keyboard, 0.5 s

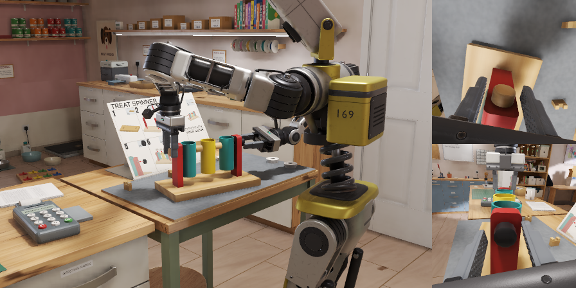R 89 381 1620, -86 -1 -50, -48 -27 83, 46. L -146 379 1484, -1 100 0, -50 -1 87, 46. Base. Camera 1390, 0 23 97, 100 1 0

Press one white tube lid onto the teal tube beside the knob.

R> d27 f5 w39 i14 q8 j8 z24 L> a14 r47 s17 i2 q17 l4
